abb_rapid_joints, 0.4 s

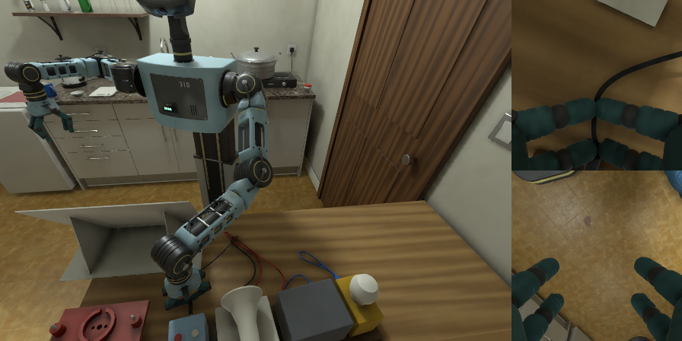R joints 95 126 -86 127 92 -98 14, 236 -501 260, 0 -1 -100, 98 -22 0, 64, tips 19 -40 131, 19 40 131, -19 40 131, -19 -39 131. L joints 45 20 -41 60 43 -92 -25, 549 212 30, -6 -3 -100, -69 72 2, 0, tips 19 5 110, 19 -8 110, -19 -7 109, -19 9 109. Torso joints 819. Base. Camera 780 465 697, -76 -22 -61, -29 96 2
T_ROB_R: MoveAbsJ [95.1,126.0,-86.2,126.8,91.9,-98.0,13.5], vmax, fine, tool0;
T_ROB_R: g_MoveTo 63.7;
T_ROB_R: Set_thumb [18.6,-39.9,131.3];
T_ROB_R: Set_index [18.6,40.0,131.1];
T_ROB_R: Set_middle [-18.6,40.2,131.0];
T_ROB_R: Set_ring [-18.6,-39.4,131.5];
T_ROB_L: MoveAbsJ [44.5,20.0,-40.5,60.3,42.8,-91.9,-24.9], vmax, fine, tool0;
T_ROB_L: g_MoveTo 0.0;
T_ROB_L: Set_thumb [18.6,5.3,110.0];
T_ROB_L: Set_index [18.6,-7.6,109.8];
T_ROB_L: Set_middle [-18.6,-7.5,108.6];
T_ROB_L: Set_ring [-18.6,9.4,108.8];
Set_torso [819.3];
Set_base [0.0,0.0,0.0];

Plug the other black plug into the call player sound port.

T_ROB_R: g_MoveTo 63.8;
T_ROB_R: Set_thumb [18.6,-39.9,131.2];
T_ROB_R: Set_index [18.6,40.0,131.5];
T_ROB_R: Set_middle [-18.6,40.8,130.6];
T_ROB_R: Set_ring [-18.6,-39.7,131.5];
T_ROB_L: MoveAbsJ [46.2,19.2,-40.5,56.9,42.8,-91.2,-26.6], vmax, fine, tool0;
T_ROB_L: g_MoveTo 0.4;
T_ROB_L: Set_thumb [18.6,0.7,106.2];
T_ROB_L: Set_index [18.6,-1.6,105.8];
T_ROB_L: Set_middle [-18.6,-3.4,106.0];
T_ROB_L: Set_ring [-18.6,5.0,105.9];
Set_base [0.0,0.1,0.0];
